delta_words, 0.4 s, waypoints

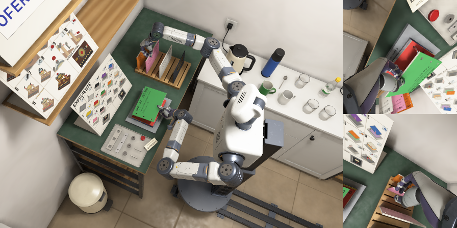R 0 1478 1171, 25 94 -22, -83 33 46, 10, tips 15 35 125, 23 59 125, 6 59 125, -10 40 65, -22 39 60. L 78 1590 857, -73 7 68, -9 -100 0, 0, tips 16 -40 124, 22 -54 125, 6 -53 125, -10 -43 56, -22 -42 50. Camera 1703, 9 89 45, 100 -10 0

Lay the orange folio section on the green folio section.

R left 26 down 30 away 100 tipaway 10 ccw 6 tipleft 13 close 1i500500500r500500501l500500500 L left 1 down 4 away 1 tipaway 0t502461477i497520490m498520487r500500500l501501501
